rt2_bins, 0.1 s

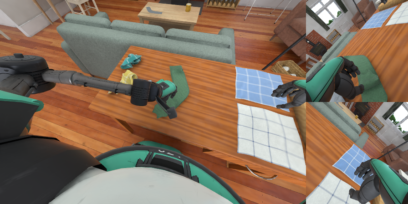R 445 -414 895, 1 0 -100, 100 0 1, 40, tips 15 19 124, 21 74 125, 4 74 125, -12 75 121, -28 77 109. L 367 24 856, 10 -7 -99, -86 49 -12, 28, tips 15 -25 124, 21 -68 125, 4 -68 125, -13 -69 121, -27 -70 109. Base. Head 15 55. Camera 122 18 1276, 45 15 -88, 26 -97 -3

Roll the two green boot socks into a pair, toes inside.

0 128 128 128 128 128 128 150 128 128 128 128 128 128 128 128 128 128 128 128 128 128 128 121 132 123 130 132 128 196 128 131 129 128 128 128 128 129 128 128 128 128 128 128 128 128 128 128 128 128
